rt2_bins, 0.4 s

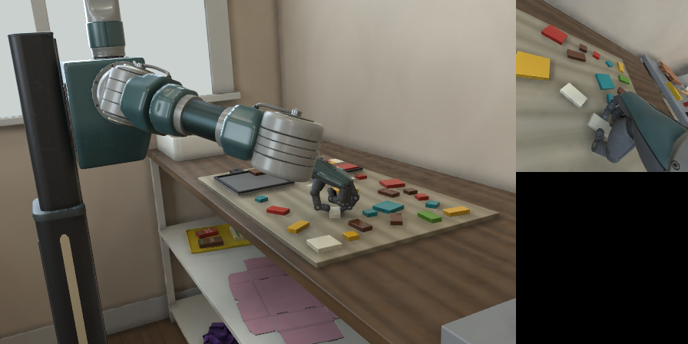R 474 -208 16, 0 1 -100, 84 -55 0, 10, tips 18 29 107, 18 64 108, 6 43 67, -10 40 59, -21 39 53. Base. Camera -97 -1101 400, 38 89 -25, 91 -41 -7

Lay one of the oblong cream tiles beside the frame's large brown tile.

0 128 136 141 126 127 132 255 128 128 128 128 128 128 128 129 125 127 129 127 128 129 127 128 128 128
